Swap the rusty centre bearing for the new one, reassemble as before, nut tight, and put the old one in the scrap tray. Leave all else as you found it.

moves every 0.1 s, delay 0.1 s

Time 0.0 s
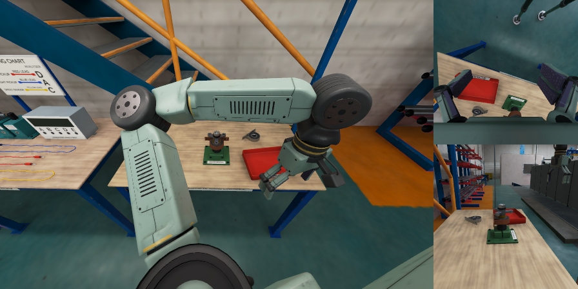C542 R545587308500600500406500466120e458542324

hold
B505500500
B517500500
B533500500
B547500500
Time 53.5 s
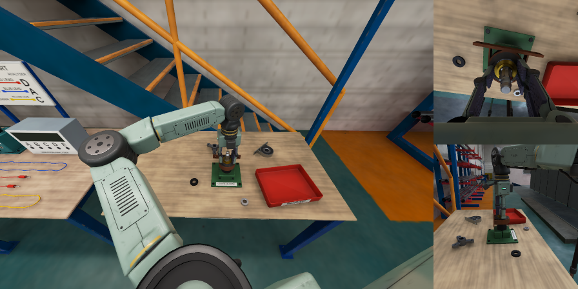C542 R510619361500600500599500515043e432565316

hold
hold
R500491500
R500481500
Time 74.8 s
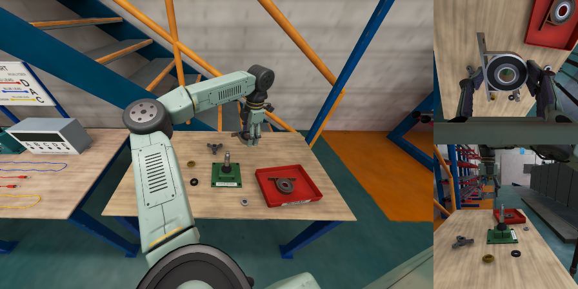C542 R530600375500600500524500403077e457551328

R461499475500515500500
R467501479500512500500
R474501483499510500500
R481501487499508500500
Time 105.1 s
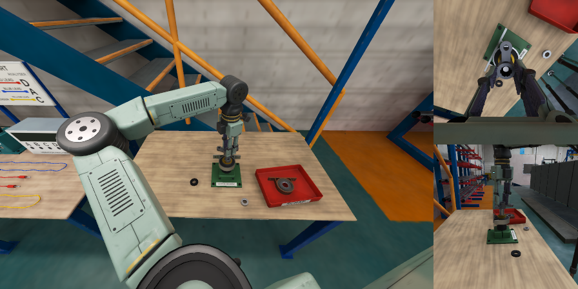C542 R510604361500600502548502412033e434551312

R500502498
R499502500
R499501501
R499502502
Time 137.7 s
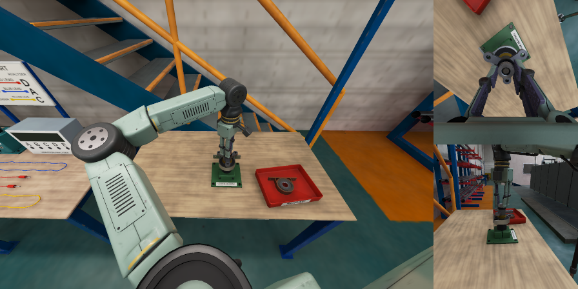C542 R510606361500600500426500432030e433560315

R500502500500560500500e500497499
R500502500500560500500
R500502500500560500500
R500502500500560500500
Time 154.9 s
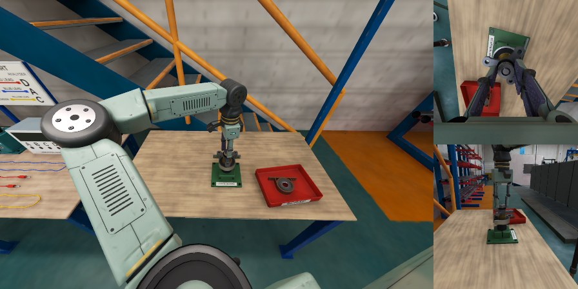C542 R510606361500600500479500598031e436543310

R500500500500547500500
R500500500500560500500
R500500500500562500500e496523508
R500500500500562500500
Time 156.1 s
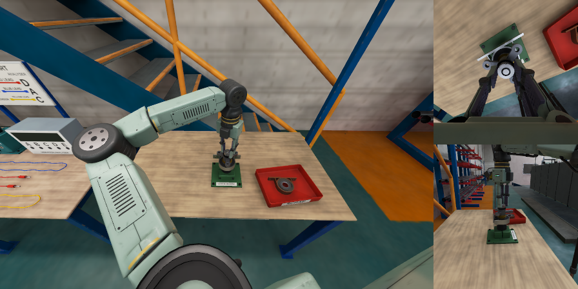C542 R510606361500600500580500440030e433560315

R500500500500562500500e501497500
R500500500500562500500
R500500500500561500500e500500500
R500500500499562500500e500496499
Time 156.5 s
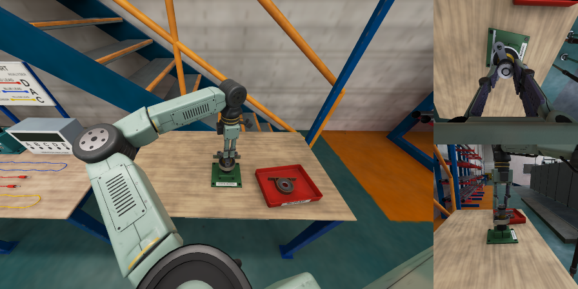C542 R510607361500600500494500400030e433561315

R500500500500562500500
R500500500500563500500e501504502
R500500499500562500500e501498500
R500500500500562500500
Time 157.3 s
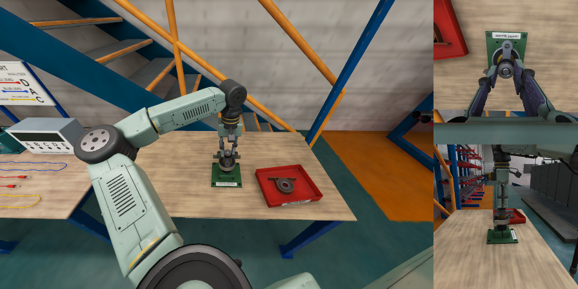C542 R510607361500600500400500509031e433561315

R500500500500530500500
R500500500500517500500
hold
hold
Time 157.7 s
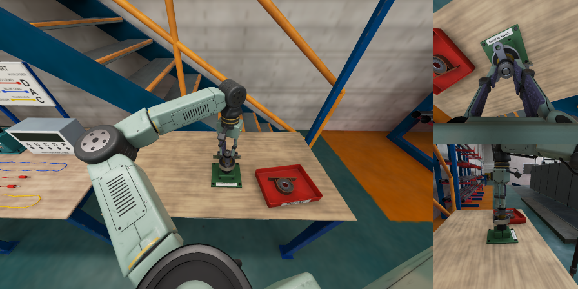C542 R510607361500600500410500543031e433561315

hold
R499500500500516501500
R499500500500531501500
R499500500500535500500
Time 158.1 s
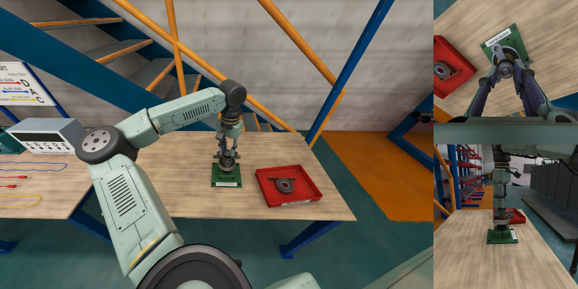C542 R510607361500600500417500555031e433562316

R500500500500528500500
R500500500500518500500
hold
hold
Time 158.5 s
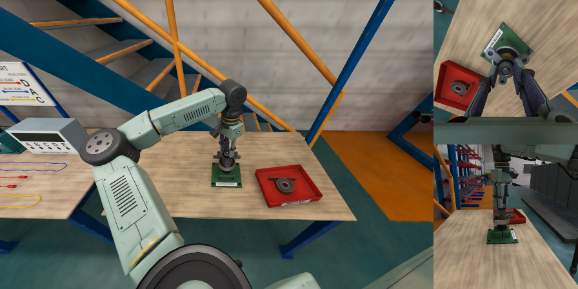C542 R510607361500600500439500579031e434564316

hold
R499500500500501500510
R499500500500501500508
hold
hold
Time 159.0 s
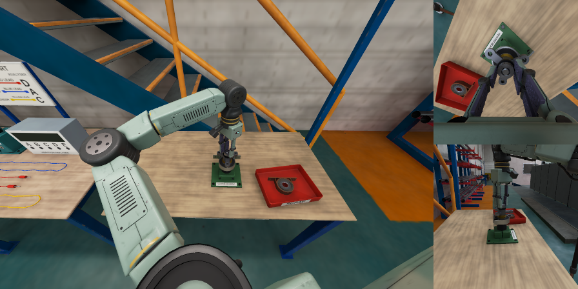C542 R510607361500600500439500580036e433564316

R501493500500499500523
R501482500500495500500
R500473500500493500538
R500471500500492500500
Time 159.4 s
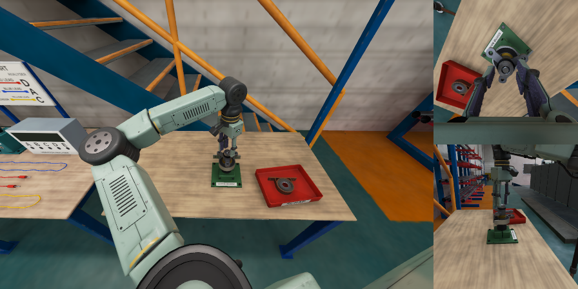C542 R510604361500600500437500578047e434562316

R500474500500493500530
R500481500500495500500
R500489500500497500500
R500495500
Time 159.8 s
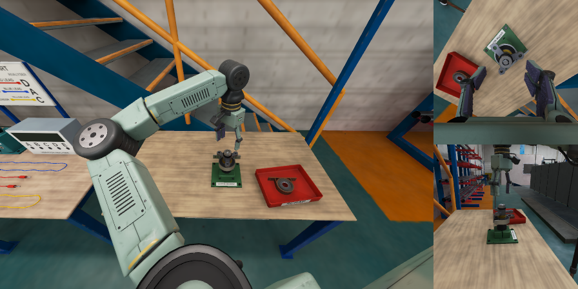C542 R510593361500600500430500571081e435556316

hold
hold
hold
hold
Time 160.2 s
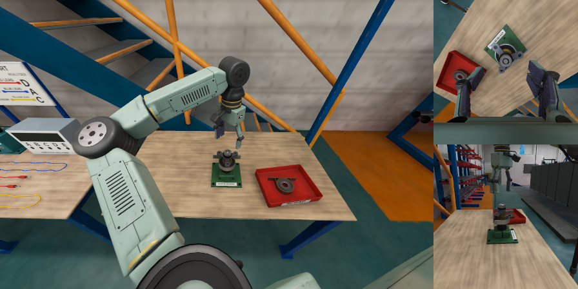C542 R510592361500600500429500571084e436556316

hold
hold
hold
hold
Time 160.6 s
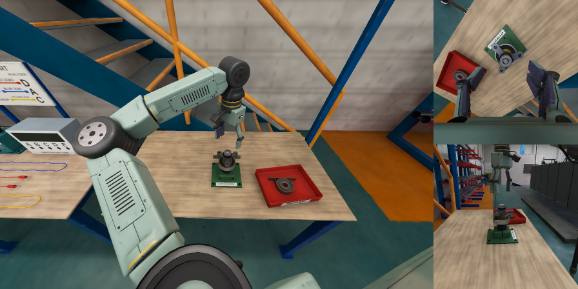C542 R510592361500600500429500571084e436556316

hold
hold
hold
hold
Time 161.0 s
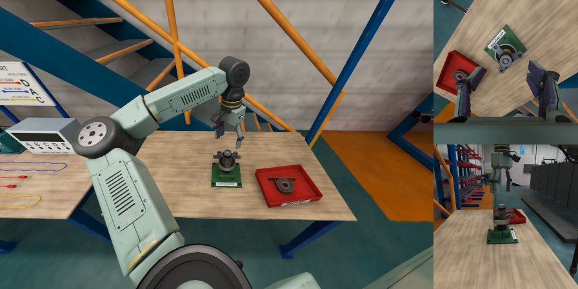C542 R510592361500600500429500571084e436556316

done
